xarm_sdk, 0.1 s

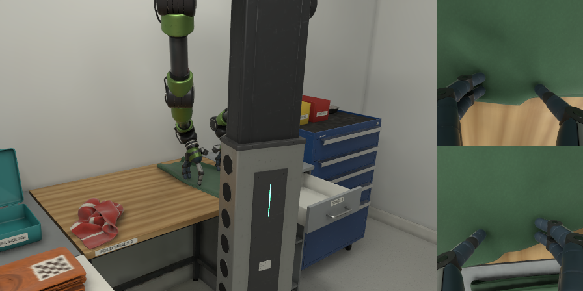R 476 -177 824, 2 1 -100, 97 23 2, 75, tips 0 -46 146, 12 46 147, -12 45 146. L 430 16 824, 1 0 -100, -97 -24 -1, 75, tips 0 47 146, 12 -46 147, -12 -46 147. Base. Camera -1166 666 1497, 86 -42 -28, -43 -90 3
right.set_servo_cartesian([476.4, -176.9, 824.3, 179.0, -0.2, 103.6])
right.set_gripper_position(503)
right.move_thumb(0.0, -46.3, 145.9)
right.move_index(11.5, 45.6, 146.8)
right.move_middle(-11.5, 45.2, 146.4)
left.set_servo_cartesian([429.6, 16.3, 823.9, -179.2, 0.0, -76.0])
left.set_gripper_position(508)
left.move_thumb(0.0, 46.8, 145.6)
left.move_index(11.5, -45.7, 146.7)
left.move_middle(-11.5, -45.7, 146.8)
base.move(0.0, 0.0, 0.0)

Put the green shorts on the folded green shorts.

right.set_servo_cartesian([477.7, -177.1, 820.1, 179.0, -0.2, 103.6])
right.set_gripper_position(504)
right.move_thumb(0.0, -46.4, 145.9)
right.move_index(11.5, 46.0, 146.4)
right.move_middle(-11.5, 45.1, 146.2)
left.set_servo_cartesian([429.4, 16.5, 820.0, -179.3, 0.0, -76.0])
left.set_gripper_position(511)
left.move_thumb(0.0, 47.0, 145.6)
left.move_index(11.5, -45.8, 146.7)
left.move_middle(-11.5, -46.4, 146.8)
base.move(0.0, 0.1, 0.0)
